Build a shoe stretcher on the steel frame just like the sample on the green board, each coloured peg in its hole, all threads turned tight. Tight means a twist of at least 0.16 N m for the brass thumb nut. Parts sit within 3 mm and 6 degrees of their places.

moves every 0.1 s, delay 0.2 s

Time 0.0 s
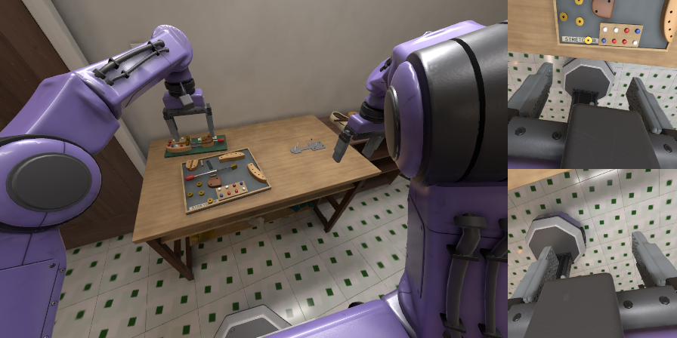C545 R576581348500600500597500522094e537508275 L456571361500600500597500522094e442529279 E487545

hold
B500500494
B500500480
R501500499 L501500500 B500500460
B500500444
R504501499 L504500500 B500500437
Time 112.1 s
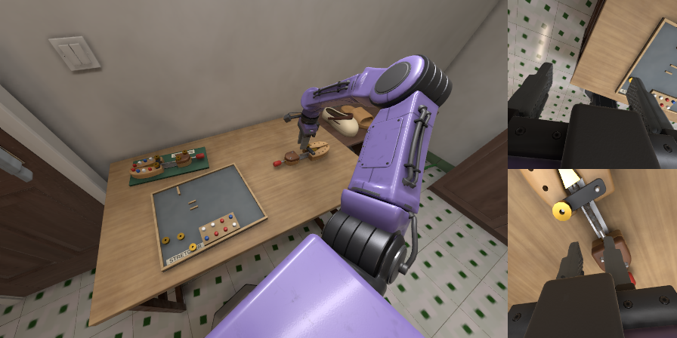C549 R552626396500600500518500402028e571528326 L368569301500600500578500562094e411518229 E461549

R436500446499464500500e492482488
R436500446499462501500e490486491
R436500446499461501500e488489494
R436500446499460501500e486491497
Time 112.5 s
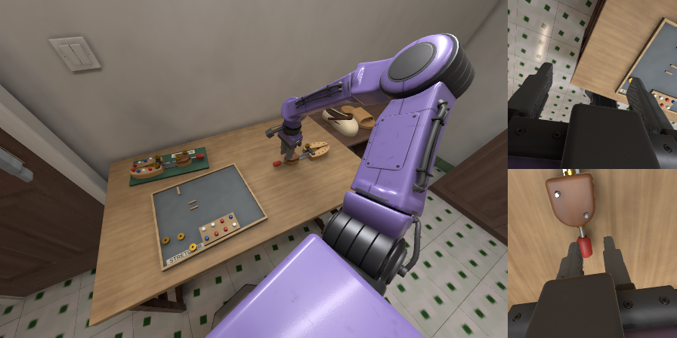C549 R532626379501600501555500416028e568522322 L368569301500600500578500562094e411518229 E461549

R436500446499460500500e483494501
R436500445499460500500e479496504
R436500446500459500500e475497505
R436500446500459501500e471499506
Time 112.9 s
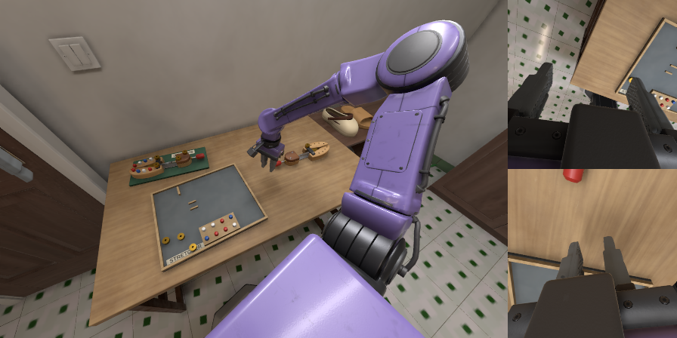C549 R511626361501600500586499448028e563519321 L368569301500600500578500562094e411518229 E461549

R436500446499459501500e466500507
R436500445499460501500e462502508
R435500445499460501500e457503507
R435500445499461501500e453505505
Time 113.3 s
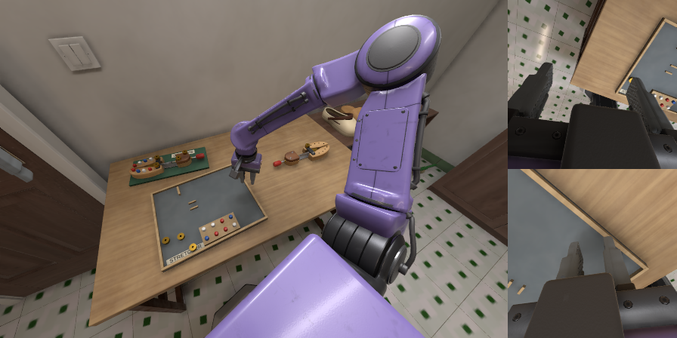C549 R490626344501600501600499492028e552518323 L368569301500600500578500562094e411518229 E461549

R435500445499461501500e450507503
R435500445499463501500e448510501
R435500445499464501500e446512498
R435500445499465501500e445514495
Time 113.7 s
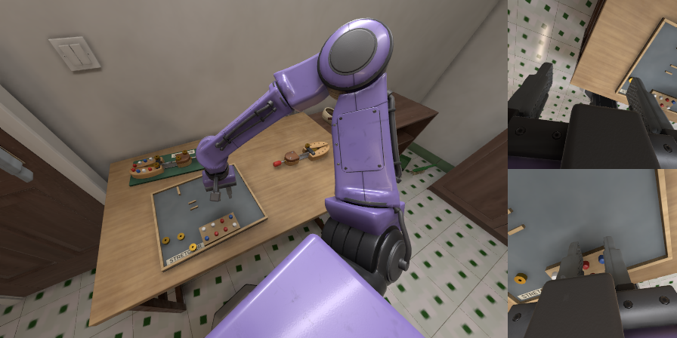C549 R470626327501600501594499535028e536520324 L368569301500600500578500562094e411518229 E461549

R436501446499467501500e444517492
R442505450499471501500e448519490
R450510457499477501500e453520489
R464515469499485501500
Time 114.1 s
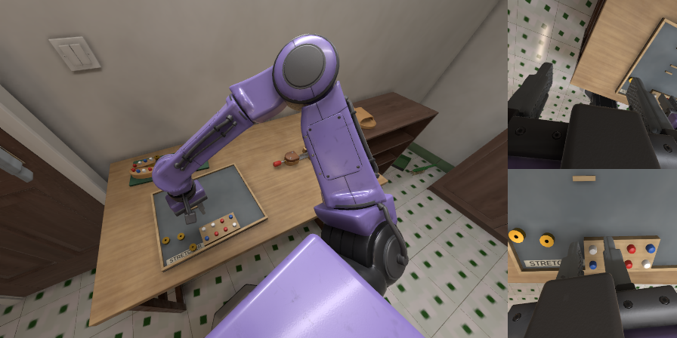C549 R449627310501600501575499567028e517525322 L368569301500600500578500562094e411518229 E461549

R477517480
R488514490
R495509496
R498504499
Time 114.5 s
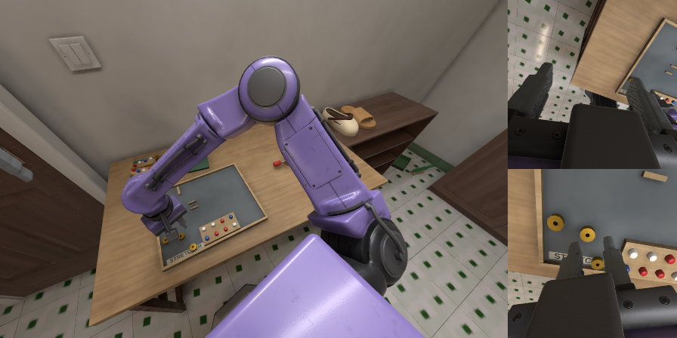C549 R440632302501600500565499576028e507529319 L368569301500600500578500562094e411518229 E461549

hold
hold
hold
R500510499500501500505
R501519499
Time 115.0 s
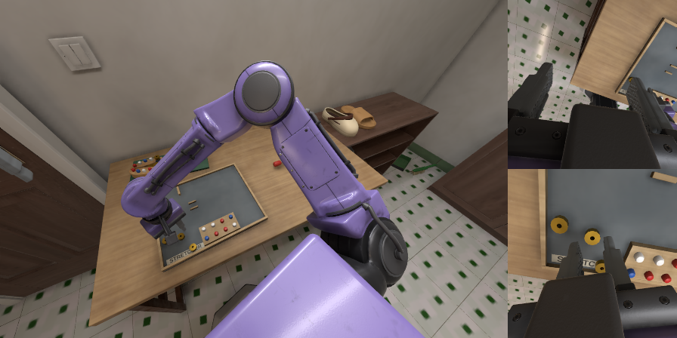C549 R439633302500600500565500576028e506530319 L368569301500600500578500562094e411518229 E461549

R501525499500502500500
R501524500
R500518499e493510502
R500512500
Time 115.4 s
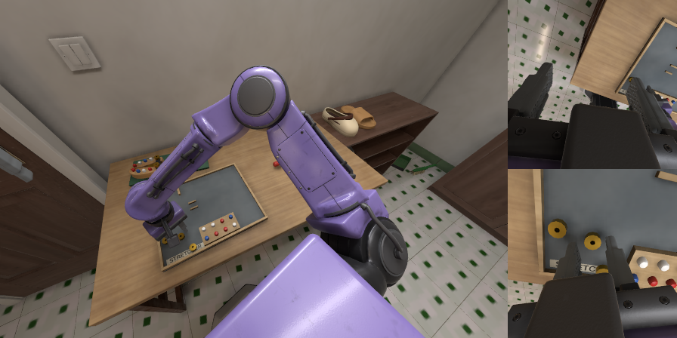C549 R440638302500600500566500575033e503533319 L368569301500600500578500562094e411518229 E461549

hold
hold
hold
hold
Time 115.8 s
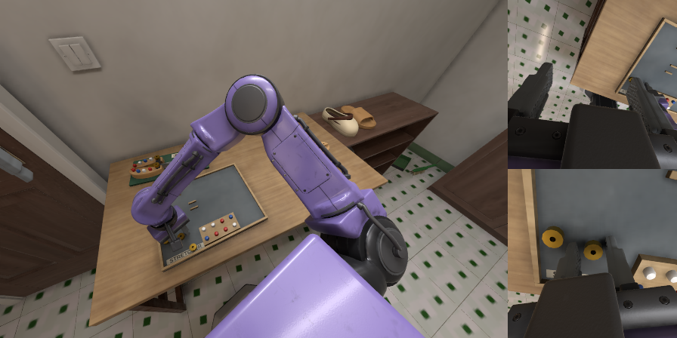C549 R439642301500600500567500575033e502535319 L368569301500600500578500562094e411518229 E461549

R500500500500500500466
hold
hold
hold
hold
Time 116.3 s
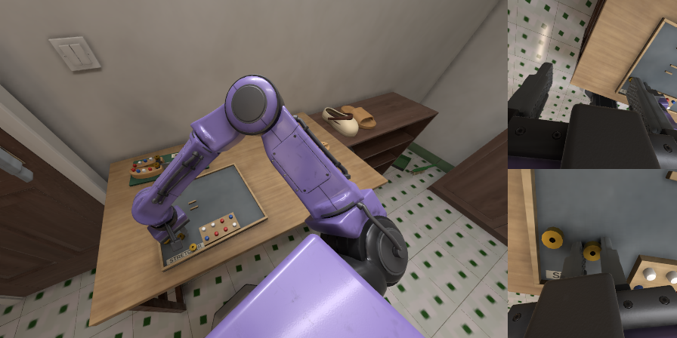C549 R439643302500600500567500575021e502535319 L368569301500600500578500562094e411518229 E461549

hold
R500492500
R501483500
R504469502500497500500
R511461507500494500500
R527460518500488500500e542481516
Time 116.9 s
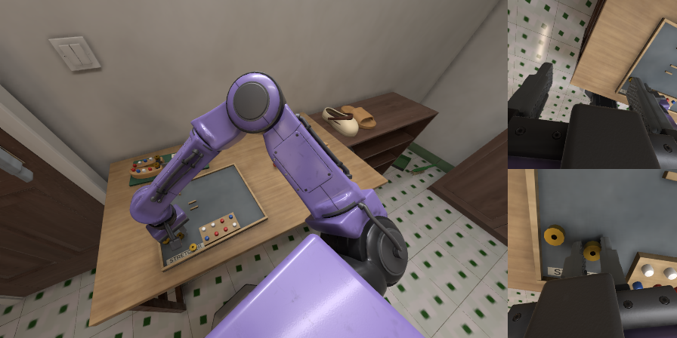C549 R440638302500600500566500575021e504532319 L368569301500600500578500562094e411518229 E461549

R544466531500482500500e557486525
R558479541500477499500e569494532
R565489546500474499500e574503532
R568497548500472499500e576510528
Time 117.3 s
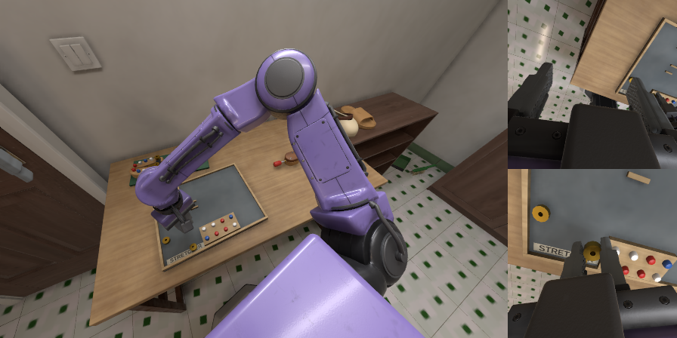C549 R451627310499600500553500585021e521527326 L368569301500600500578500562094e411518229 E461549

R568500548500471499500e580516524
R568501548501470499500e582522518
R568501547501469499500e583528511
R569501548501468499500e583533503
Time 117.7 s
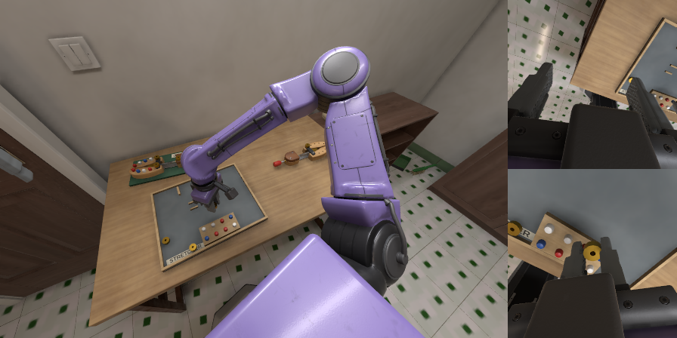C549 R473625325499600500523501597021e547531334 L368569301500600500578500562094e411518229 E461549

R569501548500468498500e582539496
R569501547500468498500e579548490
R568501547501468498500
R568502547501468499500
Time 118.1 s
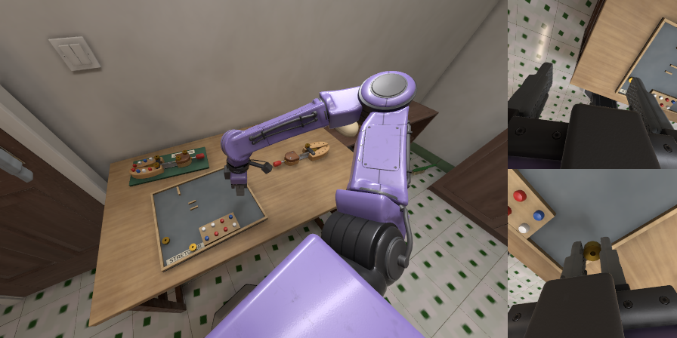C549 R495625340499600499488500599021e575543334 L368569301500600500578500562094e411518229 E461549

R568502548501467499500
R568502547500467499500
R568502547500468498500e533571471
R569502547501469498500e521559473
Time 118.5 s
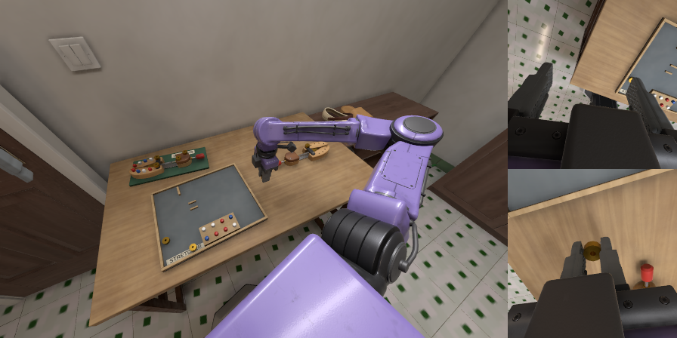C549 R516625356498600500453499588021e596566325 L368569301500600500578500562094e411518229 E461549

R570502548501470498500e515543476
R570502548501470498500e509533481
R570501548500471498500e506519487
R569501548501472498500e503511492
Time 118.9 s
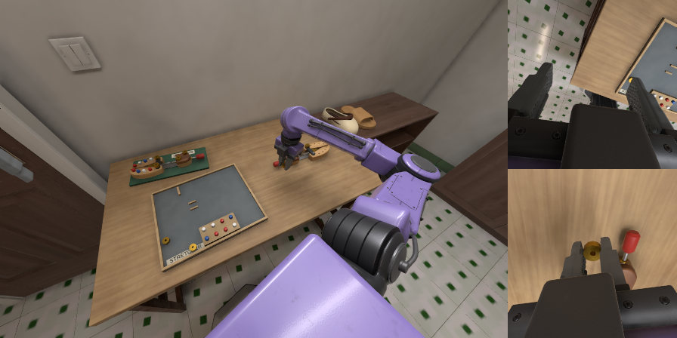C549 R538625371498600500426499567021e602583317 L368569301500600500578500562094e411518229 E461549

R568502547501474499500e502502497
R563505543501477499500e501497500
R555507537500481499500
R541511528
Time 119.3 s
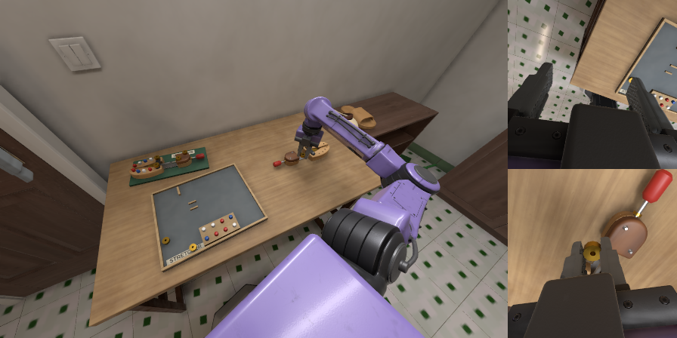C549 R560626386499600500409499542021e603586315 L368569301500600500578500562094e411518229 E461549

R527513519501494499500
R514512510
R506508504
R502504501
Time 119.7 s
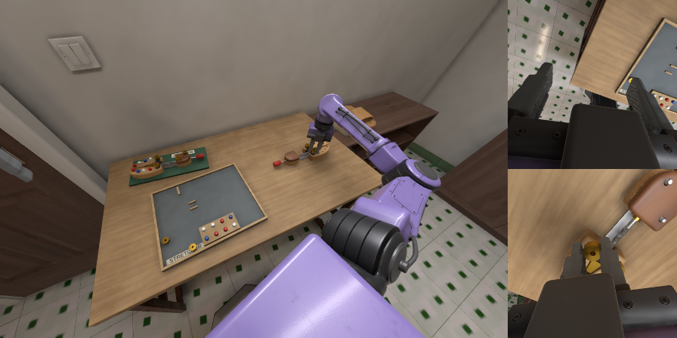C549 R571630393500600500405500532021e602584316 L368569301500600500578500562094e411518228 E461549

hold
hold
hold
hold
R501500501
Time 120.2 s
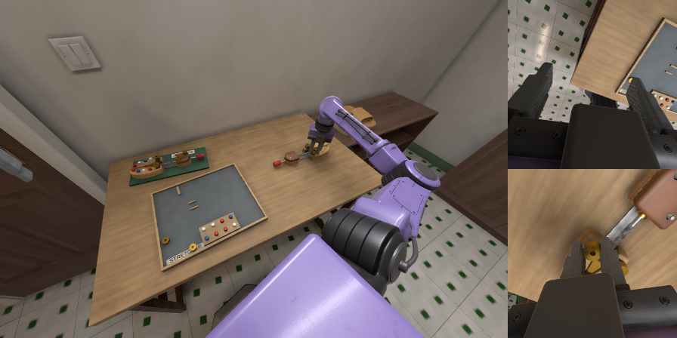C549 R571631394500600500405500532021e602585316 L368569301500600500578500562094e411518229 E461549

R501501503
R502501505
R502502505
R502501505
R502502505e499490504
R501501506
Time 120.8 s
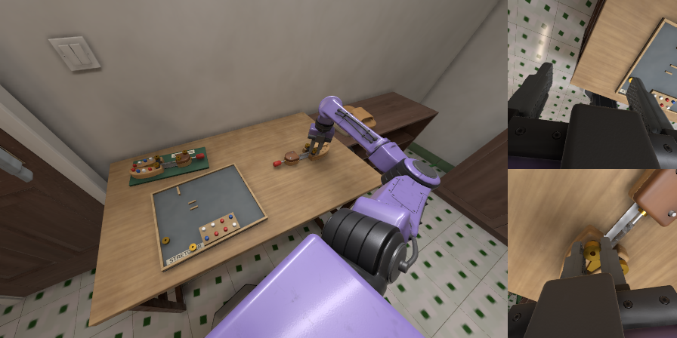C549 R572631395500600500405500532021e602583317 L368569301500600500578500562094e411518229 E461549

R501502505
R501503504
R500504502
R500506501
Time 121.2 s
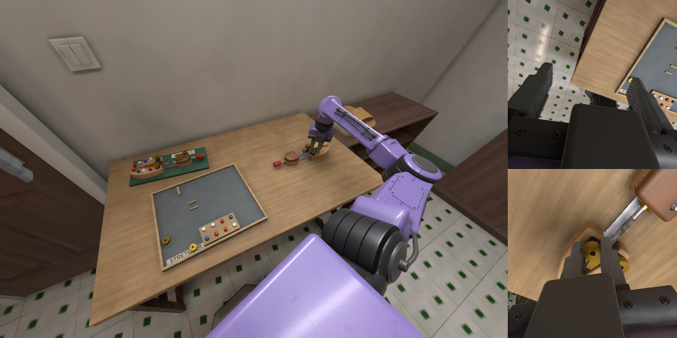C549 R572632397500600500405500532021e601580318 L368569301500600500578500562094e411518229 E461549

R500506500
hold
hold
hold
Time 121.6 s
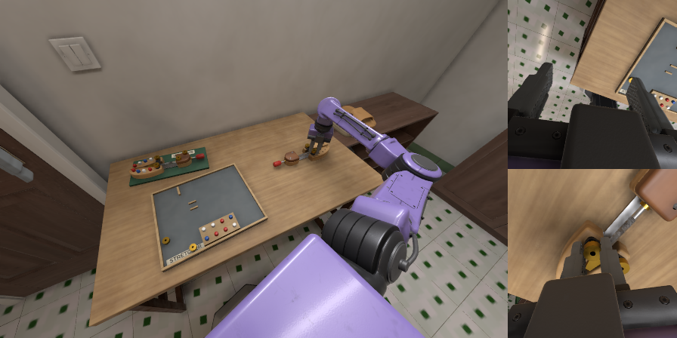C549 R572634397500600500405500532021e601580318 L368569301500600500578500562094e411518229 E461549

R500502500500524500500
R500502500500548500500
R500502500500569500500
R500502500500576500500
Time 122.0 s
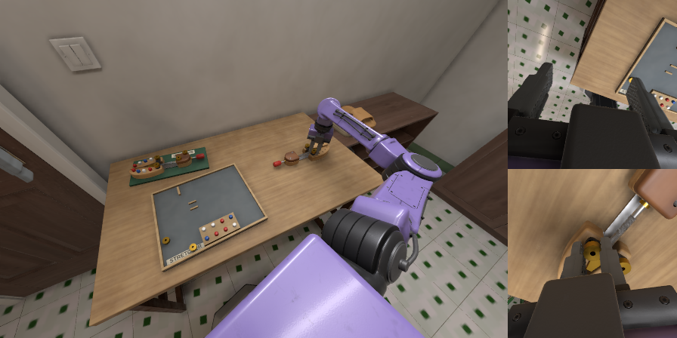C549 R573634398500600500413500550021e601580318 L368569301500600500578500562094e411518229 E461549

R500502500500577500500
R500502500500577500500
R500502500500577500500
R500502500500578500500
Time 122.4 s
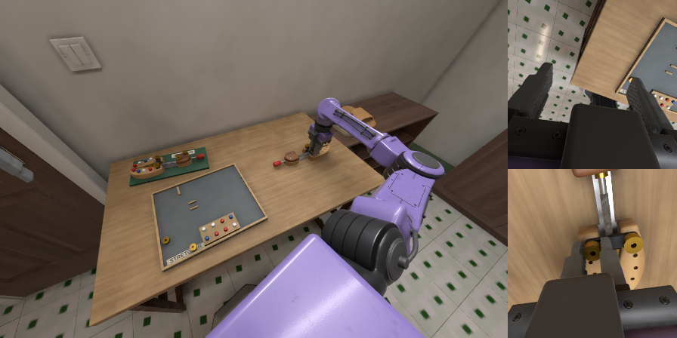C549 R572634398500600500480500598021e601578319 L368569301500600500578500562094e411518229 E461549

R500502500500578500500
R500502500500578500500
R500502500500578500500
R500502500500578500500
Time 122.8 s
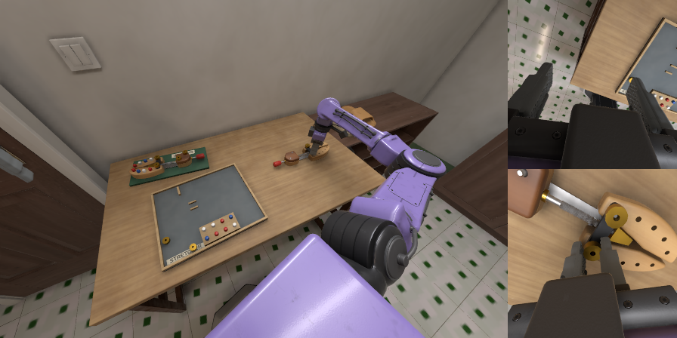C549 R573634398500600500562500578021e601577319 L368569301500600500578500562094e411518229 E461549

R500501500500578500500
R500501500500577500500
R500501499500577500500
R500501499500577500500
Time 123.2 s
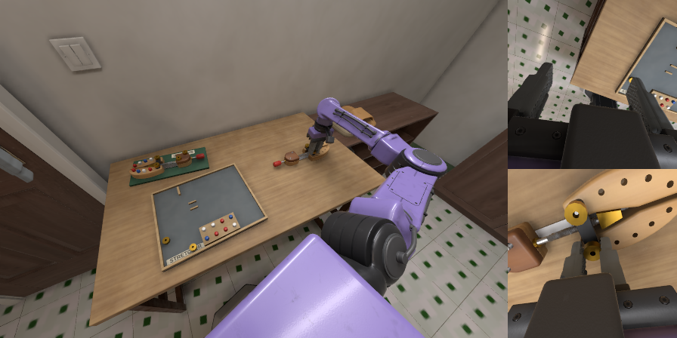C549 R573634398500600500600500503021e601576319 L368569301500600500578500562094e411518229 E461549

R500500499500578500500
R500500499500578500500
R500500499500578500500
R500500499500573500500
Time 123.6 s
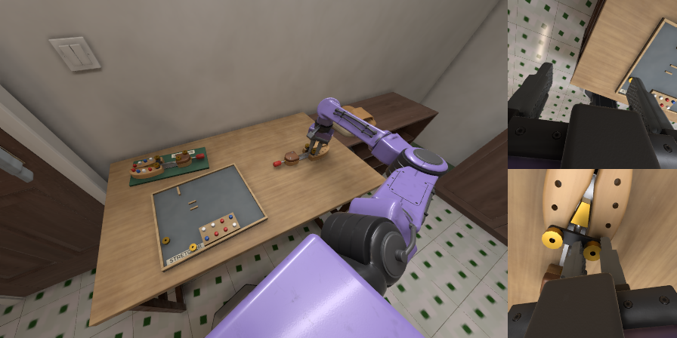C549 R573634397500600500567500425021e602576318 L368569301500600500578500562094e411518228 E461549

R500500499500553500500
hold
hold
hold
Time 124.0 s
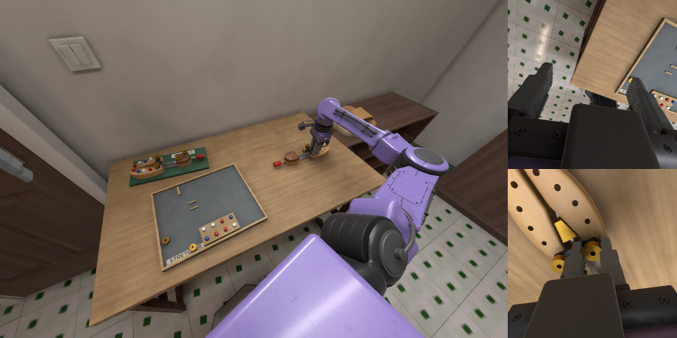C549 R573634397500600500506500400021e602576318 L368569301500600500578500562094e411518228 E461549

hold
R500500500500500500510
R500500500500500500507
hold
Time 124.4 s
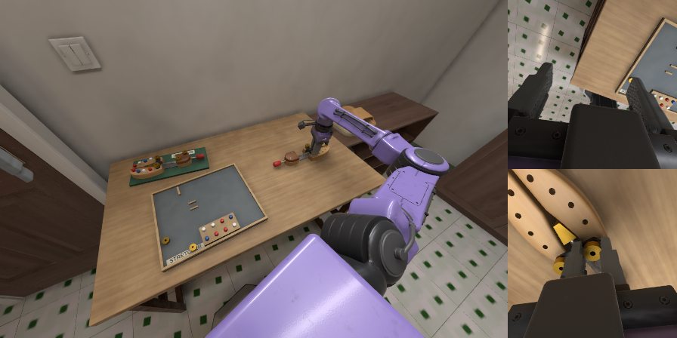C549 R573634397500600500504500400021e602576318 L368569301500600500578500562094e411518228 E461549

hold
R500500500500496500500
R500499500500476500500e499504500
R500499499500452500500
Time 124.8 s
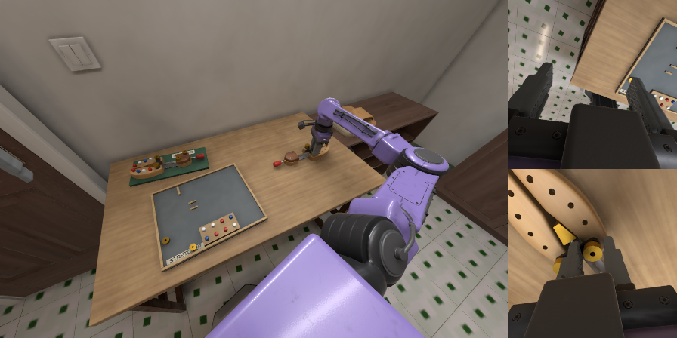C549 R573634397500600500505500400028e602576318 L368569301500600500578500562094e411518229 E461549

R500499500500433500500
R500500499500425500500
R500500500500423500500
R500500500500423500500
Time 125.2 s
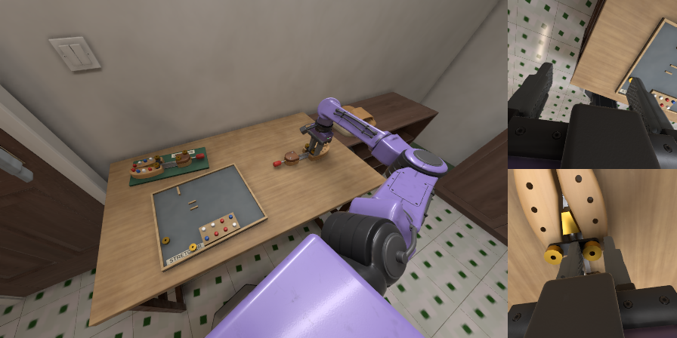C549 R573634397500600500562500421028e602577318 L368569301500600500578500562094e411518229 E461549

R500500500500423500500
R500499500500423500500
R499499500500423500500
R499500500500423500500
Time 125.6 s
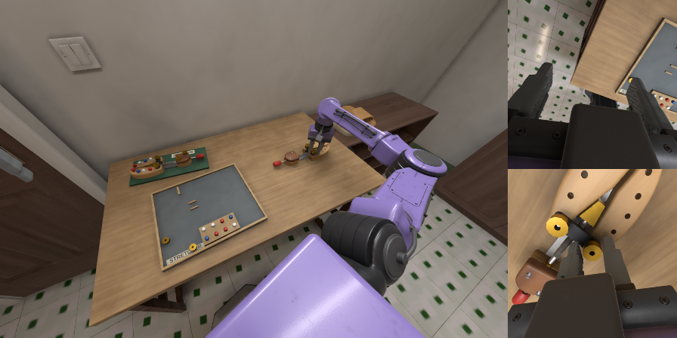C549 R573634397500600500600500496028e602577318 L368569301500600500578500562094e411518229 E461549

R500500500500423500500
R500500500500423500500
R500500500500423500500
R500500500500423500500e500505498
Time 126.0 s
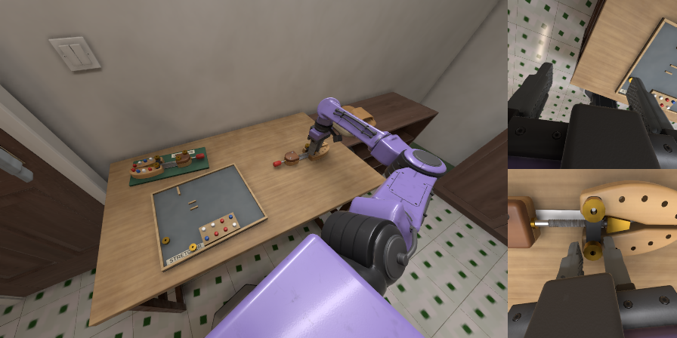C549 R573634397500600500567500574028e601577319 L368569301500600500578500562094e411518229 E461549

R500500500500422500500
R500500500500422500500
R500500499500422500500
R500500499500423500500
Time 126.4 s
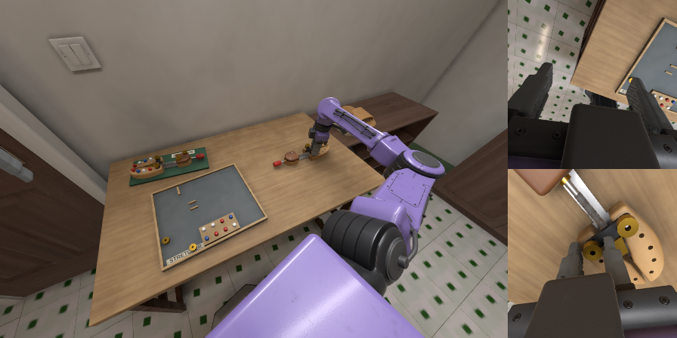C549 R573634397500600500486500599028e601578319 L368569301500600500578500562094e411518229 E461549

R500500499500423500500
R500500500500423500500
R500500500500423501500e499507500
R500500500500423501500
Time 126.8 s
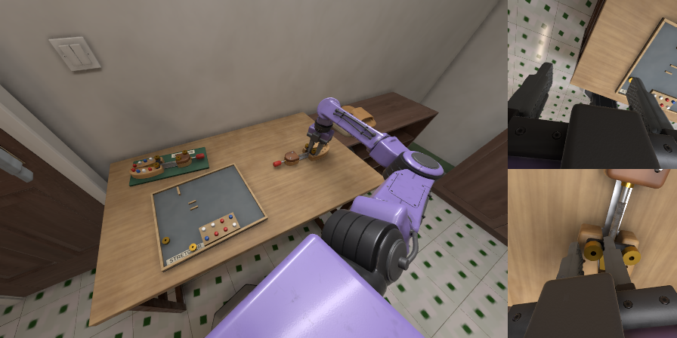C549 R573634397500600500415500553028e601579318 L368569301500600500578500562094e411518229 E461549

R500500500500423501500
R500500500501427500500
R500500500500447500500
R500499500500470500500
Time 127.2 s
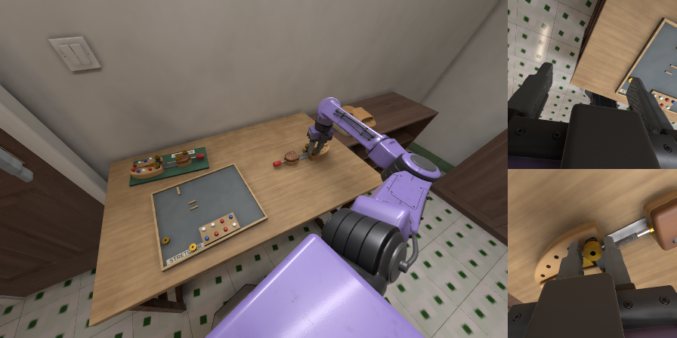C549 R573634397500600500405500470028e601581318 L368569301500600500578500562094e411518229 E461549

hold
hold
hold
hold
